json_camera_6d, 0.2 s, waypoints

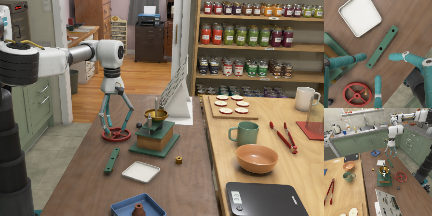R -182 74 1291, -2 93 37, -100 -3 1, 54, tips 0 -34 199, 28 16 199, -29 17 199. Base. Camera 700, 3 -93 -37
{"arm": {"position": [-0.182, 0.074, 1.291], "rotation": [-0.018, 0.369, -0.929, -1.000, -0.030, 0.008], "gripper": 0.054, "thumb": [0.000, -0.034, 0.199], "index": [0.028, 0.016, 0.199], "middle": [-0.029, 0.017, 0.199]}, "base": [0.000, 0.000, 0.000]}

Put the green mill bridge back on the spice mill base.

{"arm": {"position": [-0.195, 0.130, 1.304], "rotation": [-0.070, 0.360, -0.930, -0.997, -0.052, 0.055], "gripper": 0.054, "thumb": [0.000, -0.033, 0.199], "index": [0.028, 0.016, 0.199], "middle": [-0.028, 0.017, 0.199]}, "base": [0.000, 0.000, 0.000]}
